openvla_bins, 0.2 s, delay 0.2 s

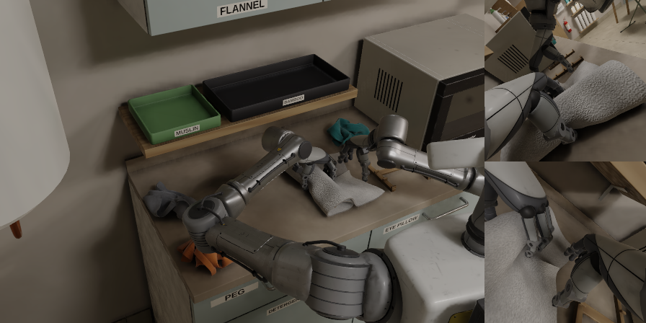R 349 22 1558, 0 79 62, -45 -55 70, 89, tips 10 0 134, 25 108 136, 6 102 135, -11 103 131. L 233 62 1522, 15 74 65, -88 40 -26, 71, tips 11 -6 134, 25 -94 136, 6 -93 135, -11 -94 132. Base. Camera 996, -1 -80 -61

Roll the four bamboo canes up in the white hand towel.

127 129 128 128 128 128 197 128 130 129 128 126 128 128 128 128 128 128 128 128 128 128 128 128 128 172 128 128 128 128 128 128 128 128 128 128 128 128 128 128 128
